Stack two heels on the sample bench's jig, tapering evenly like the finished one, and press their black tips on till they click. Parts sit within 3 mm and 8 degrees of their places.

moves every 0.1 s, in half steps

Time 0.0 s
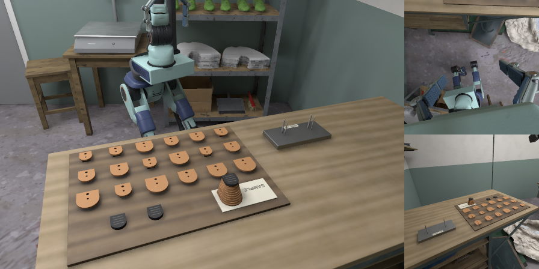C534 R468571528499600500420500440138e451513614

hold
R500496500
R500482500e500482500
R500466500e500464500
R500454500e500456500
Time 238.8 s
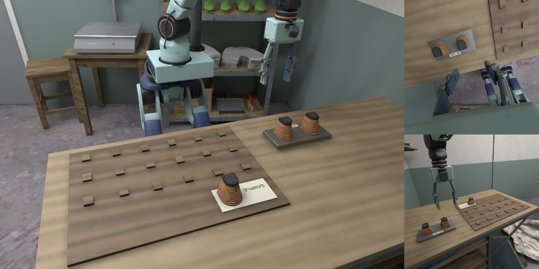C534 R560595480500600500406500466075e508502548

hold
hold
hold
hold
hold
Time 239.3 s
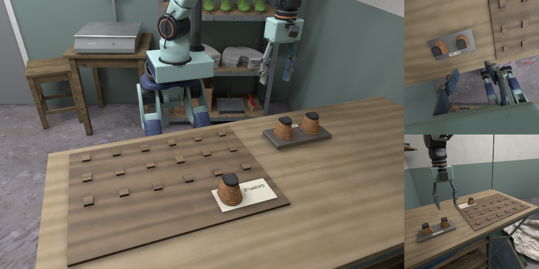C534 R560595480500600500406500466075e508503548

hold
hold
hold
hold
hold
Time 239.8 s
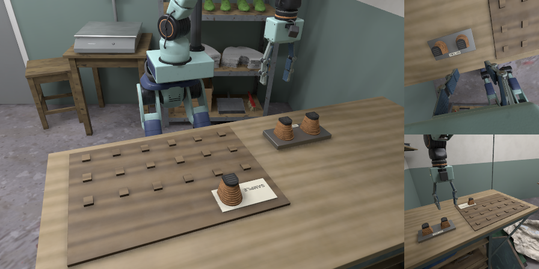C534 R560595480500600500406500466075e508503548

done
